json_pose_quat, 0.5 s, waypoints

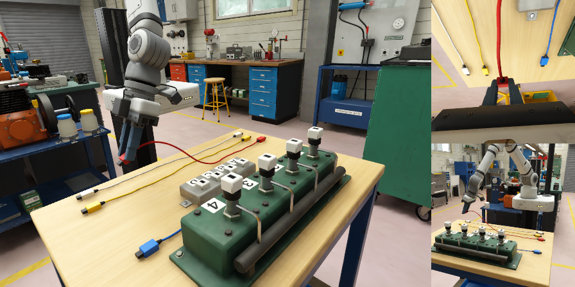R 524 -359 140, 0 -40 -91, 100 -2 1, 20. Base. Camera 1016 -578 357, -65 66 -38, 72 69 -5
{"arm": {"position": [0.524, -0.359, 0.140], "rotation": [0.146, 0.700, 0.683, -0.146], "gripper": 0.020}, "base": [0.000, 0.000, 0.000]}

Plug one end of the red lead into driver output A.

{"arm": {"position": [0.571, -0.235, 0.162], "rotation": [-0.066, 0.710, 0.697, 0.069], "gripper": 0.000}, "base": [0.000, 0.000, 0.001]}
